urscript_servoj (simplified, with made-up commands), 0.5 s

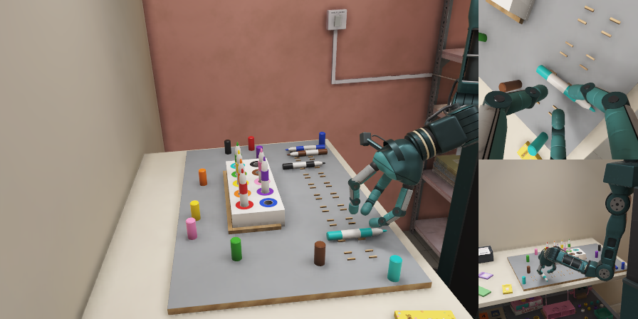R joints -36 1 107 -56 -66 -122, 489 121 74, 46 -15 -88, -83 28 -48, 33, tips 0 -25 152, 21 12 153, -22 12 153. Torso joints 701. Camera 947 638 498, -32 -85 -41, -93 38 -6
servoj([-0.6202, 0.0139, 1.8702, -0.9731, -1.1458, -2.1294])
rq_move(199)
set_thumb([0.000, -0.025, 0.152])
set_index([0.021, 0.012, 0.153])
set_middle([-0.022, 0.012, 0.153])
set_torso([0.701])

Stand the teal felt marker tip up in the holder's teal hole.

servoj([-0.6212, 0.0166, 1.8697, -0.9599, -1.1488, -2.1435])
set_index([0.022, 0.013, 0.153])
set_middle([-0.022, 0.013, 0.153])
